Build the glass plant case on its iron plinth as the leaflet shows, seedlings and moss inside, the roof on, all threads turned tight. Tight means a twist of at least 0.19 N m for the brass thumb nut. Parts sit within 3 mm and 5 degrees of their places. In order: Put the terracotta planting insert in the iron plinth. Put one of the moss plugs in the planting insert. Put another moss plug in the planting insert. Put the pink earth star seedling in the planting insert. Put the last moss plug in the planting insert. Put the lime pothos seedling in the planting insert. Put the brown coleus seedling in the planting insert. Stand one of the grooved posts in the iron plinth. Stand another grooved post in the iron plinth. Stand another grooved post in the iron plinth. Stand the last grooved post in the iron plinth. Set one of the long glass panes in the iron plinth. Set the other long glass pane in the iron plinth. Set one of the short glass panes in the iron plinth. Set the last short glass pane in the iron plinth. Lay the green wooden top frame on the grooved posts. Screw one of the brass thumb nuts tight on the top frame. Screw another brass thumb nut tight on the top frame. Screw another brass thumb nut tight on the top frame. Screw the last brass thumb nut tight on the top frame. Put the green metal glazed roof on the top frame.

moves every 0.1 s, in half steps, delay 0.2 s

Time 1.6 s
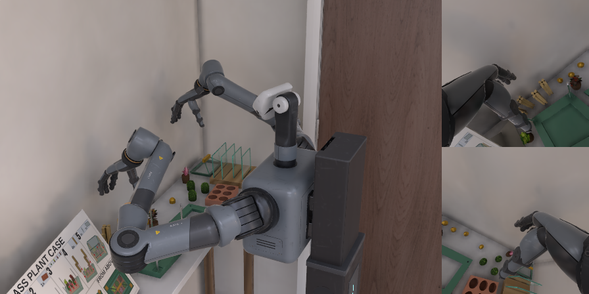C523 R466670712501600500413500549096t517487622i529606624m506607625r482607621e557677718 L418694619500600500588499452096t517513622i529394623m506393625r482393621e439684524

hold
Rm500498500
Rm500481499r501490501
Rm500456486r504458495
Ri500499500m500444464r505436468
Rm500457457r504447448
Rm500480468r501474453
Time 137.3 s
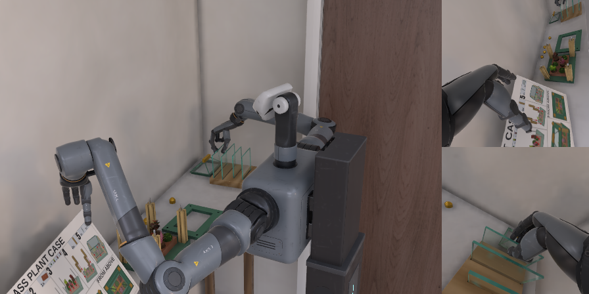C523 R494723767490598482408498539016t517531624i525563625m506563625r487540567e591684711 L406671553500600500536500407096t517513622i529394623m506393625r482393621e463685491

Rt500506500m500495500
Rt500505500i500495500m500494500
Rt500505500i500495500m500495500
Rt500505500i500495500m500494500
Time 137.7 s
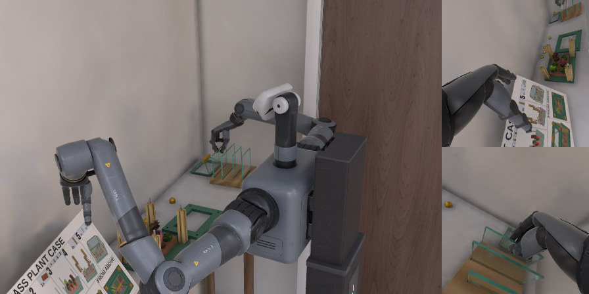C523 R494723767490598482408498539003t517538624i524557625m506556625r487540567e591684711 L406671553500600500536500407096t517513622i529394623m506393625r482393621e463685491

Rt500504499i500498499m500498499
Rt501511496i500496498m500495497r500500498
Rt502519492i499492496m500492495r500500497
Rt503520491i499491496m500491494
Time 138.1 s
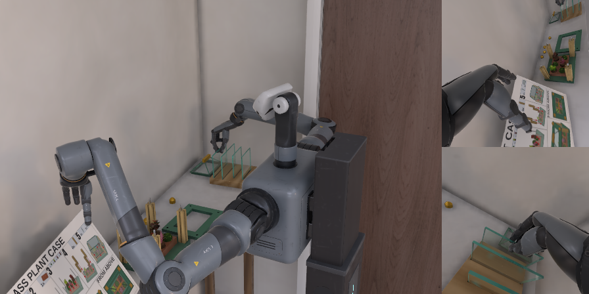C523 R494723767490598482408498538000t516538624i524555625m506555625r487540567e591684711 L406671553500600500536500407096t517513622i529394623m506393625r482393621e463685491

Rt503520492i499490496m500490495r500500497
R500490500r500500497
R500472497
R494450487r500500497
R484436466
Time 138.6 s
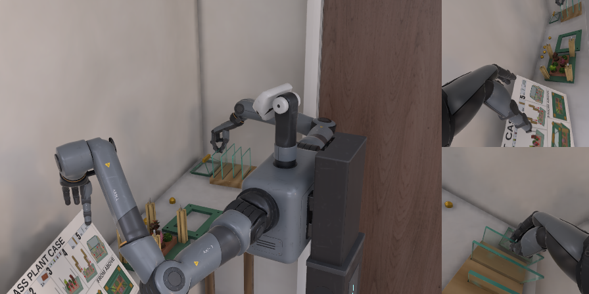C523 R494721767490598482408498538000t516540623i524555624m506555625r487540562e591683711 L406671553500600500536500407096t517513622i529394623m506393625r482393621e463685491

R474438440500502500500
R462448416r500501497
R452458401
R450462395e500468497
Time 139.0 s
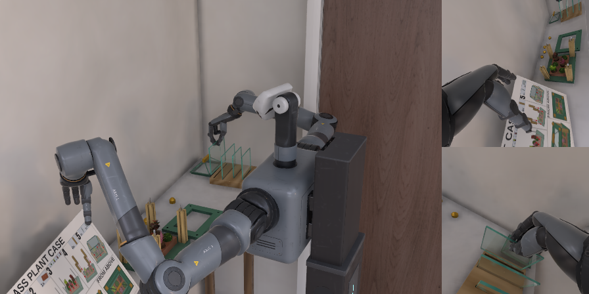C523 R490710758490598483408498539000t516540623i524555624m506555625r487540560e593677710 L406671553500600500536500407096t517513622i529394623m506393625r482393621e463685491

R450464395e497460497
R450464395r500501499e490452498
R453466402500502503500e485440495
R462472418e483444493
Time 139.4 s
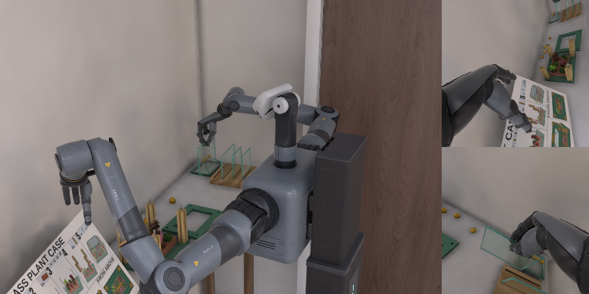C523 R478702735490598483408498539000t516540623i524555624m506555625r487541557e591668710 L406671553500600500536500407096t517513622i529394623m506393625r482393621e463685491

R469476432e480484504
R464474430e467538524
R456470414e443564535
R451466399
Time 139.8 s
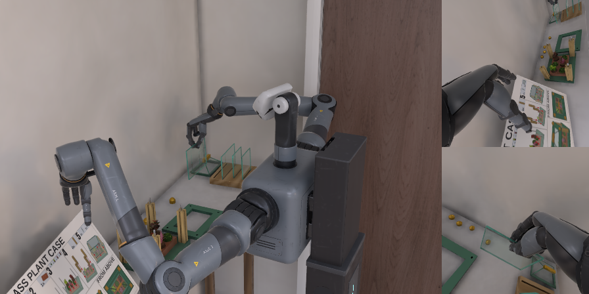C523 R469695715489598483409497541000t516540623i524555624m506554625r486542556e587665711 L406671553500600500536500407096t517513622i529394623m506393625r482393621e463685491

R448462394
R447462392500500503500
R448462394
R451462394501500501500
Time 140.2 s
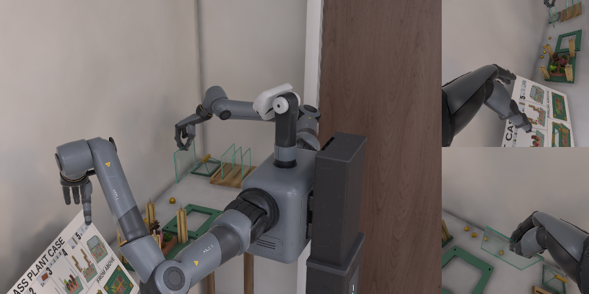C523 R459689696489598483409497541000t516540623i524555624m506555625r486542556e567675718 L406671553500600500536500407096t517513622i529394623m506393625r482393621e463685491

R450464395
R448468394500502503500
R450474392
R450482392
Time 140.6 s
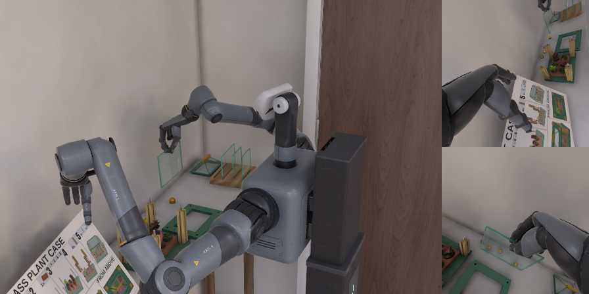C523 R447681672488598484409496541000t516540623i524555624m506554625r486542556e541676716 L406671553500600500536500407096t517513622i529394623m506393625r482393621e463685491

R448490391
R448498391
R450502395e416476438
R453508402500502503500
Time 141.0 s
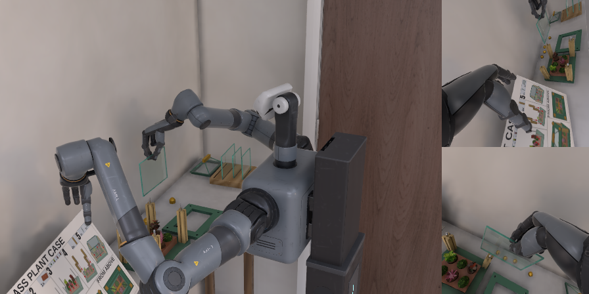C523 R435678648487598484409495542000t516540623i524555624m506554625r486542556e518672705 L406671553500600500536500407096t517513622i529394623m506393625r482393621e463685491

R463524423
R478536448
R490538477
R498530494
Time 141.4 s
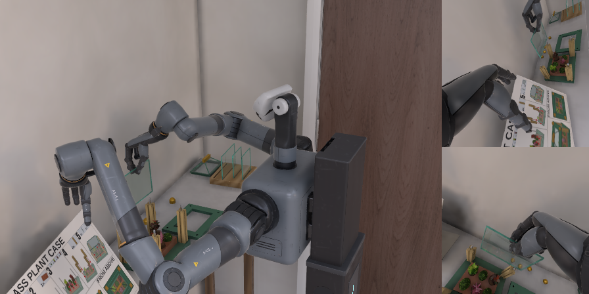C523 R426682629486598485410494543000t517540623i524555624m506554625r486542556e505671694 L405671552500600500536500407096t517513622i529394623m506393625r482393621e463685491

R501516501
hold
hold
hold
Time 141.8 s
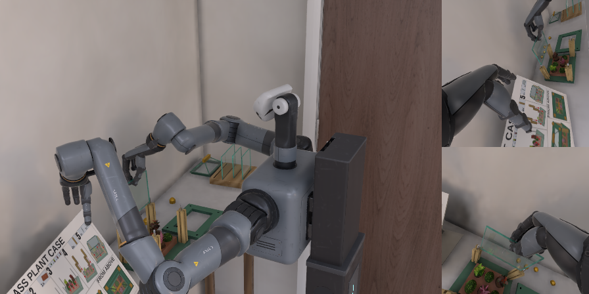C523 R425688627486598484410494543000t517540623i524555624m506554625r486542556e505673694 L406671553500600500536500407096t517513622i529394623m506393625r482393621e463685491

hold
hold
R501498501
hold
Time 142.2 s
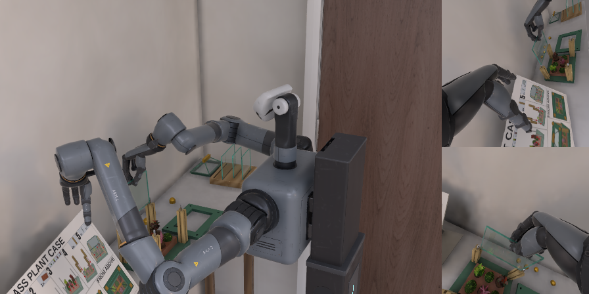C523 R425688627486598484410494543000t517540623i524555624m506554625r486542556e505673694 L405671553500600500536500407096t517513622i529394623m506393625r482393621e463685491

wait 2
R500502500503498500500
R500506500503496500500
R501506499501494501500
R501508499
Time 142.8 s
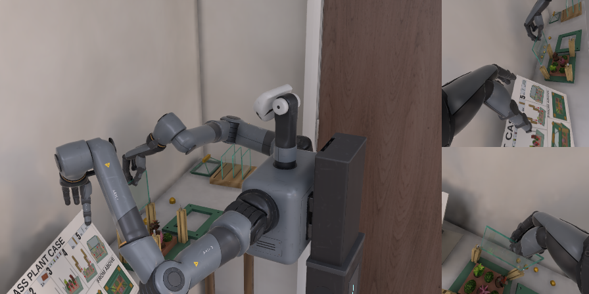C523 R425689627486598485409493542000t517540623i524555624m506554625r486542556e505673695 L406671553500600500536500407096t517513622i529394623m506393625r482393621e463685491

R501508501501498501500
R500508500
R500508500
R501506499
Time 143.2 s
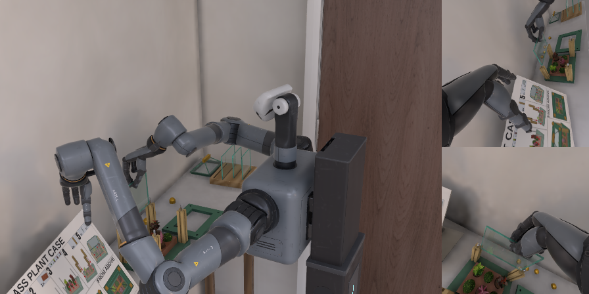C523 R425690627485598485408492539000t517540623i524555624m506554625r486542556e506674695 L406671553500600500536500407096t517513622i529394623m506393625r482393621e463685491

R503506500
R501504501
R500502500
hold
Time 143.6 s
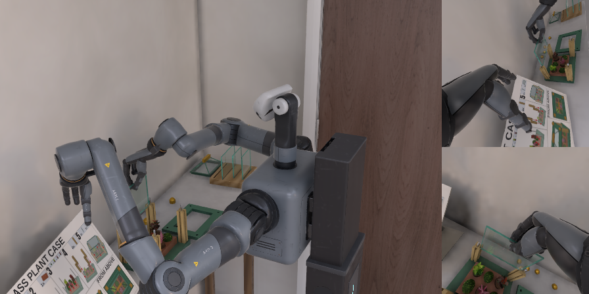C523 R425692627485598485408492539000t517540623i524555624m506554625r486542556e506675695 L405671553500600500536500407096t517513622i529394623m506393625r482393621e463685491

hold
hold
R501518501
R501540501499500501500
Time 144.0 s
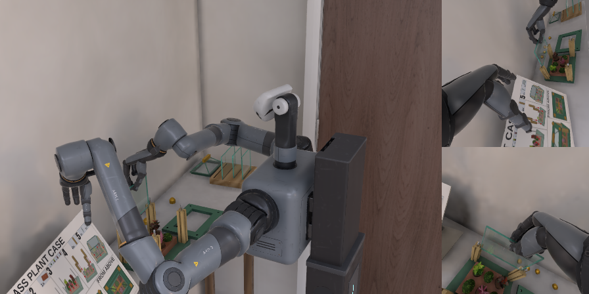C523 R425692627485598485408492539000t517540623i524555624m506554625r486542556e506675695 L405671553500600500536500407096t517513622i529394623m506393625r482393621e463685491

R501560501e511526509
R500574500e508528506
R500578500
R501576499
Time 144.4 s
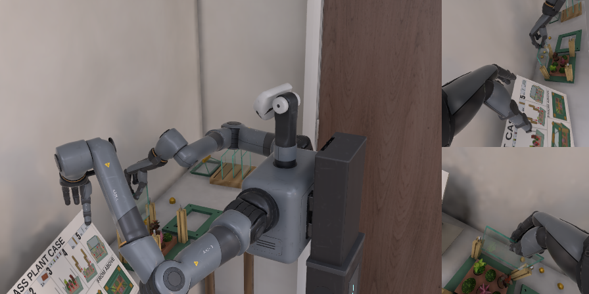C523 R425705627485598485409492540000t517540623i524555624m506554625r486542556e508681697 L406671553500600500536500407096t517513622i529394623m506393625r482393621e463685491

R501558499
R501542501
R501526501
R500514500
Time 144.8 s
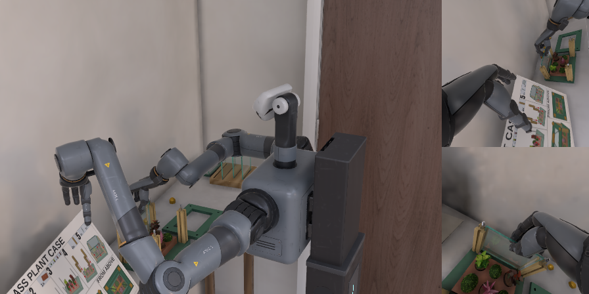C523 R425719627485598485408492539000t517540623i524555624m506554625r486542556e509688697 L406671553500600500536500407096t517513622i529394623m506393625r482393621e463685491

R500504500
hold
hold
hold
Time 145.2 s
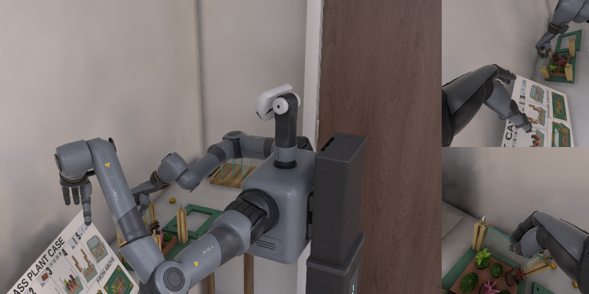C523 R425721627485598485408492539000t517540623i524555624m506554625r486542556e510689697 L406671553500600500536500407096t517513622i529394623m506393625r482393621e463685491

R501502501
hold
R501504501
R500506500
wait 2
R501506501500500500500
R501508501
R501510501
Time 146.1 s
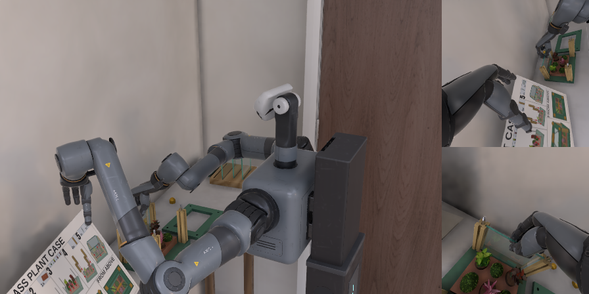C523 R425721627484598485408491539000t517540623i524555624m506554625r486542556e510689698 L406671553500600500536500407096t517513622i529394623m506393625r482393621e463685491

R501512501
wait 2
R499514501
R500514500
R500516500
R500518500
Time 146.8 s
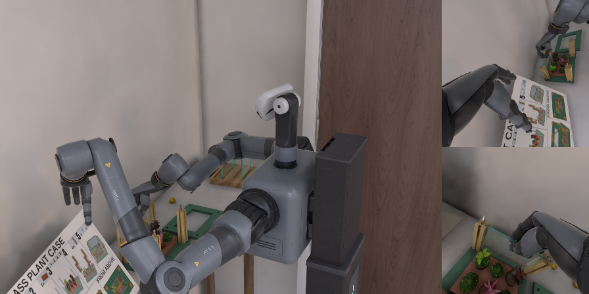C523 R425721627483597485409491539000t517540623i524555624m506554624r486542556e510690698 L406671553500600500536500407096t517513622i529394623m506393625r482393621e463685491

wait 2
R501520501
R501522501
hold
R499524501
R499526501
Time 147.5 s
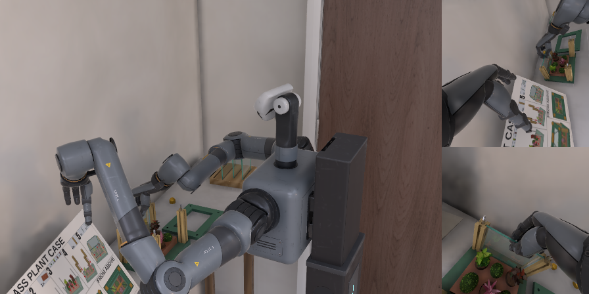C523 R425721627483597485409490539000t517540623i524555624m506554624r486542556e510690698 L406671553500600500536501407096t517513622i529394623m506393625r482393621e463685491

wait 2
R500520500t501510497i500495498m500495498
R500516500t501500500i500499500m500499500
R499514501t500499500i500501500m500501500
Rt500499500i500502500m500502500
Rt500499500i500502500m500502500
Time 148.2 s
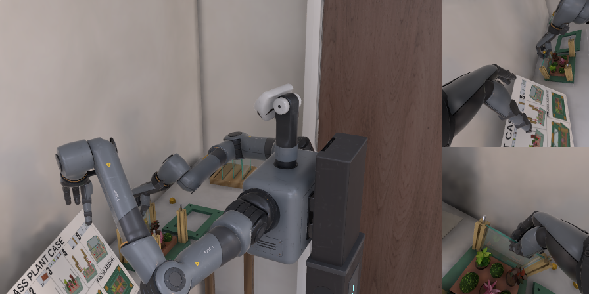C523 R425722627484598485409491539000t517539624i524556625m506555625r486542556e510690697 L406671553500600500536500407096t517513622i529394623m506393625r482393621e463685491

R503498500t500498500i500503500m500503500
R503484500t500493500i501506500m500506500r500499504e500486503
R503466503r500498506e498476504
R510450518501500499500m500504500r500498507
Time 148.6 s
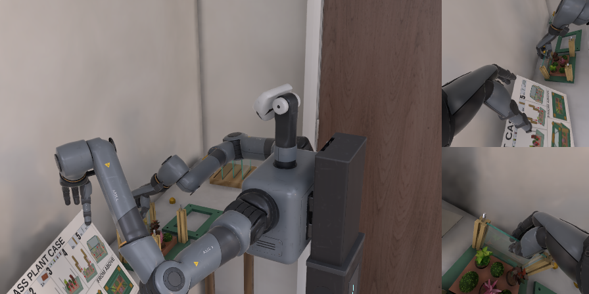C523 R425722627485598485408492539005t517537624i525559625m506558625r486542556e510689698 L406671553500600500536500407096t517513622i529394623m506393625r482393621e463685491

R519440537i500501500r500499506
R535446560503500497500r500500504
R545460581506500495500r500500503
R551476591509500495500e574474550
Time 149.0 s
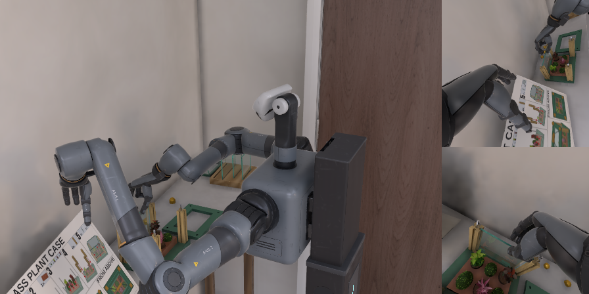C523 R428711633485598486408492539016t517531624i525563625m506563625r487540564e515684703 L405671552500600500536500407096t517513622i529394623m506393625r482393621e463685491

R554488597509500495500
R555498598507502493500
R555506598507502493500
R555510598507500493500
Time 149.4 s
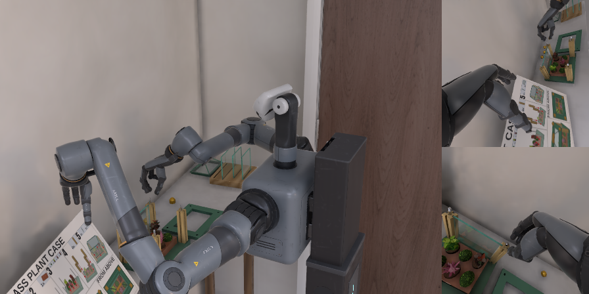C523 R440706653488599491408493539016t517531624i525563625m506563625r487540566e534680713 L406671553500600501536500407096t517513622i529394623m506393625r482393621e463685491

R555510598507500493500e611468522
R554508600507500496500
R554506600507500496500
R555508598507502493500
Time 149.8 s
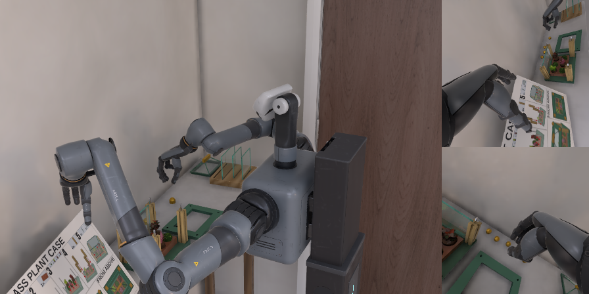C523 R452708675492600497408494539016t517531624i525563625m506563625r487540567e558674718 L406671553500600500536500407096t517513622i529394623m506393625r482393621e463685491

R555508598507502493500
R555508598509500495500
R555508598509500495500
R554506600509500495500
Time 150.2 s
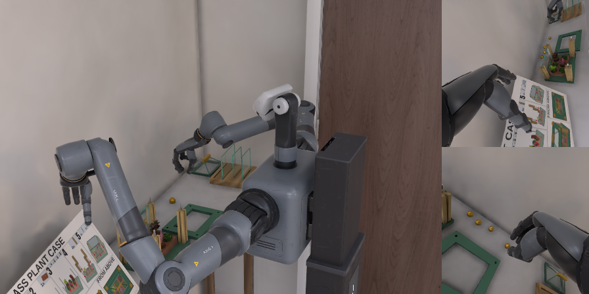C523 R465710697496600502408495539016t517531624i525563625m506563625r487540567e579663714 L406671553500600500536500407096t517513622i529394623m506393625r482393621e463685491

R554506600506500495500
R555508598506502495500
R555508598507502496500
R555508598509500495500
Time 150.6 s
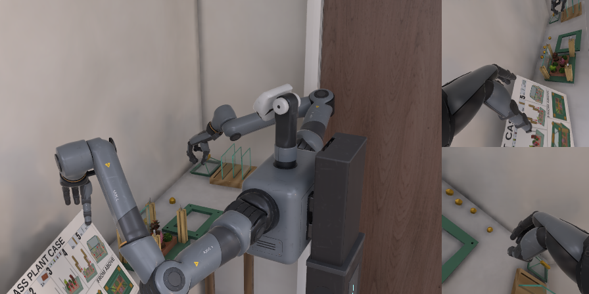C523 R479712722500600509408497539016t517531624i525563625m506563625r487540567e592652705 L406671553500600500536500407096t517513622i529394623m506393625r482393621e463685491

R554508600509500495500
R554510600509500495500
R555508598509500495500
R553510592507502496500
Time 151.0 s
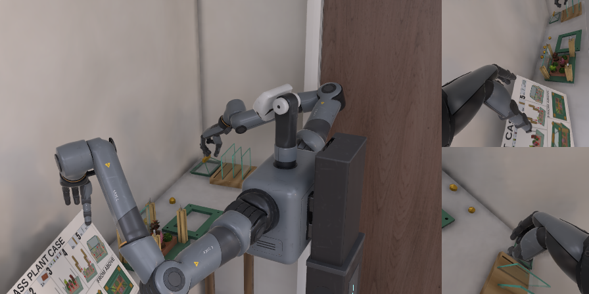C523 R491713744504599515408498539016t517531624i525563625m506563625r487540567e596647700 L406671553500600500536500407096t517513622i529394623m506393625r482393621e463685491

R546512582506502495500
R532514560504500496500
R519514537
R510508518503500500500
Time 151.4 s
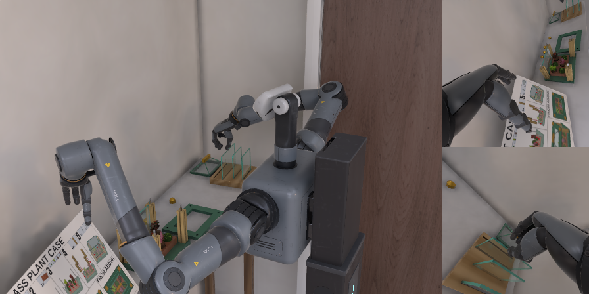C523 R501715760507598519408499539016t517531624i525563625m506563625r487540567e596647700 L406671553500600500536500407096t517513622i529394623m506393625r482393621e463685491

hold
hold
hold
hold
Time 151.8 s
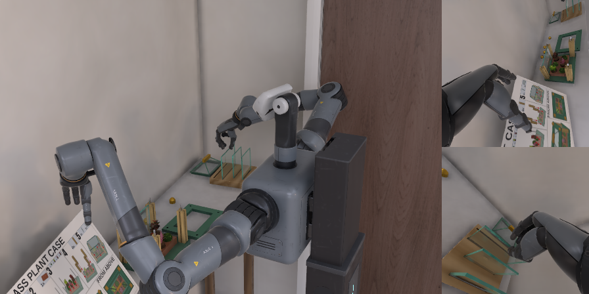C523 R503717764507598520408499539016t517531624i525563625m506563625r487540567e596647700 L406671553500600500536500407096t517513622i529394623m506393625r482393621e463685491

hold
hold
R499500499
hold
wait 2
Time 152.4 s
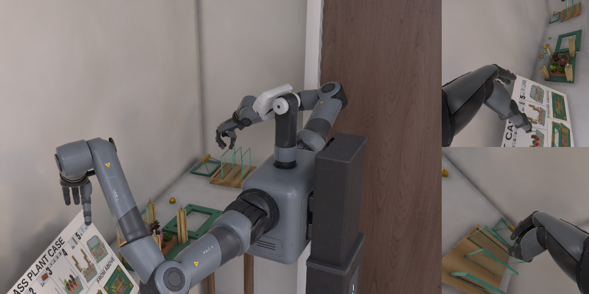C523 R503717763507598520408499539016t517531624i525563625m506563625r487540567e596647700 L406671553500600500536500407096t517513622i529394623m506393625r482393621e463685491

R501506499
R504514499
R504520499
R504524499
R501520499
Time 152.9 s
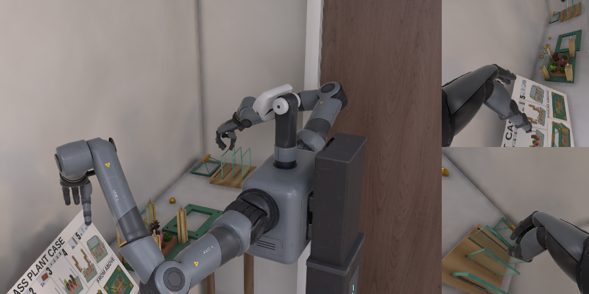C523 R503719763507598520408499539016t517531624i525563625m506563625r487540567e596647700 L406671553500600500536500407096t517513622i529394623m506393625r482393621e463685491

R500512500501500501500
R500506500
hold
hold
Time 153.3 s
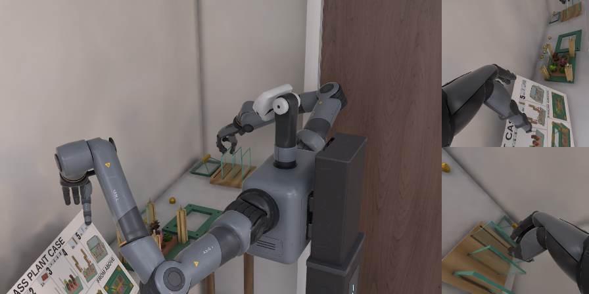C523 R503723763507598520408498539016t517531624i525563625m506563625r487540567e595648700 L406671553500600500536500407096t517513622i529394623m506393625r482393621e463685491

Rt500505500i500495500m500495500
hold
R500500500t500505500i500495500m500495500
Rt500505500i500495500m500495500
Rt500505500i500495500m500495500
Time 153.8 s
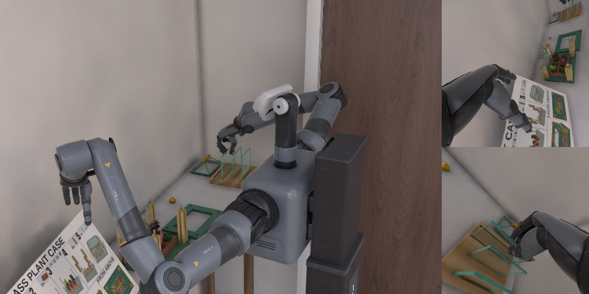C523 R503723763507598521408498539007t517535624i525559625m506558625r487540567e595648700 L406671553500600500536500407096t517513622i529394623m506393625r482393621e463685491

Rt500505500i500495500m500495500
Rt500503499i500498499m500498499
Rt501511496i500496498m500495497r500500498
Rt502518492i499493496m500492495r500500497
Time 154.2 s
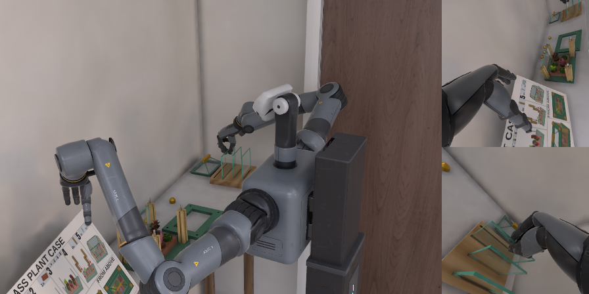C523 R503723763506598521408498539001t517537624i524555625m506555626r487540567e595648700 L406671553500600500536500407096t517513622i529394623m506393625r482393621e463685491

Rt502520492i499491497m500491495
Rm500490495r500500497
R500488500i499491497r500500497
R500470500
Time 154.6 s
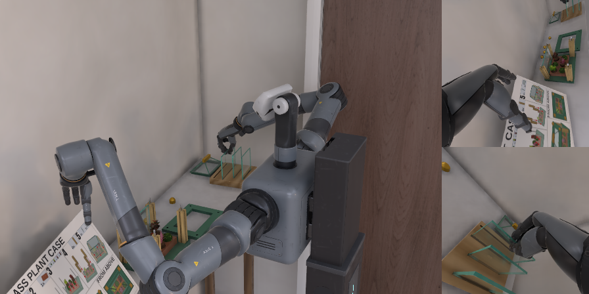C523 R503723763507598521408498539000t516539623i524554625m506555625r487540563e595648700 L406671553500600500536500407096t517513622i529394623m506393625r482393621e463685491

R500442500r500500497
R501414499
R499394496500498500500
R498386491500496500500r500501498
